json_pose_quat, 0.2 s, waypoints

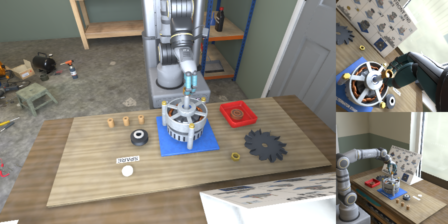R 456 -7 197, 1 -2 -100, 100 -1 1, 19, tips 13 23 104, 21 55 105, 5 55 105. Base. Camera 913 -127 527, -74 10 -67, 14 99 -1
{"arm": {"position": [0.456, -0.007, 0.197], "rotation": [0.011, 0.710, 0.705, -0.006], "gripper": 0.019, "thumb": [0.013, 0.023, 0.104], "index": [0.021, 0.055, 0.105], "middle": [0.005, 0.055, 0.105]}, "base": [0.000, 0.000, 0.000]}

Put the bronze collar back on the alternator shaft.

{"arm": {"position": [0.456, -0.007, 0.193], "rotation": [0.010, 0.710, 0.705, -0.006], "gripper": 0.005, "thumb": [0.014, 0.036, 0.101], "index": [0.020, 0.049, 0.103], "middle": [0.005, 0.047, 0.102]}}
